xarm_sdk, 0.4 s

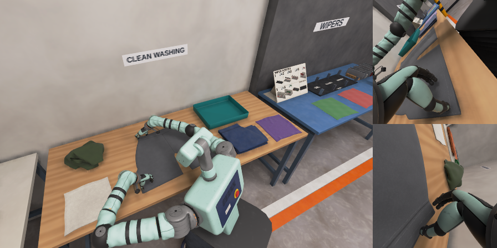R 795 -175 34, 39 -18 -91, 43 90 0, 55, tips 13 5 105, 18 73 105, 4 73 105. L 466 113 32, 0 0 -100, 9 100 0, 54, tips 13 -6 105, 18 -73 105, 4 -73 105. Base. Camera -106 479 1064, 44 -61 -65, -82 -57 -2
right.set_servo_cartesian([795.5, -175.1, 33.8, 179.7, 25.1, 154.7])
right.set_gripper_position(576)
right.move_thumb(12.5, 5.5, 104.5)
right.move_index(17.8, 72.9, 105.3)
right.move_middle(3.6, 72.6, 105.1)
left.set_servo_cartesian([465.5, 112.6, 32.2, 179.9, 0.0, 174.7])
left.set_gripper_position(569)
left.move_thumb(12.7, -6.1, 104.7)
left.move_index(17.7, -72.6, 105.3)
left.move_middle(3.6, -72.7, 105.0)
base.move(0.0, 0.0, 0.0)

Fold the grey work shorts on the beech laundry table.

right.set_servo_cartesian([796.5, -175.2, 31.0, 179.6, 25.0, 154.6])
right.set_gripper_position(574)
right.move_thumb(12.8, 5.7, 103.8)
right.move_index(17.7, 72.8, 105.7)
right.move_middle(3.6, 72.7, 105.1)
left.set_servo_cartesian([465.8, 112.9, 28.6, 179.9, -0.1, 174.7])
left.set_gripper_position(574)
left.move_thumb(12.9, -5.8, 104.7)
left.move_index(17.7, -72.8, 105.3)
left.move_middle(3.6, -73.4, 105.5)
